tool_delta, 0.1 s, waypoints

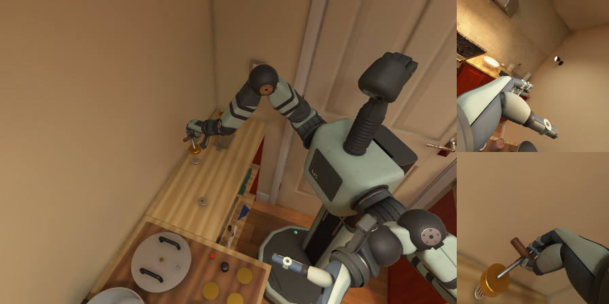R -164 833 833, -31 93 23, -74 -38 56, 10, tips 13 24 105, 18 49 106, 3 46 105, -10 43 103. L 76 447 109, -99 -1 11, 11 -5 99, 81, tips 13 10 103, 18 -89 104, 3 -89 105, -11 -90 102. Base. Camera 1078, 0 75 66, 100 0 0

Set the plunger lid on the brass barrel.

R378527454500512473490t501515495i499492497m500498499r500498499 L501502500500500500500 B500500500
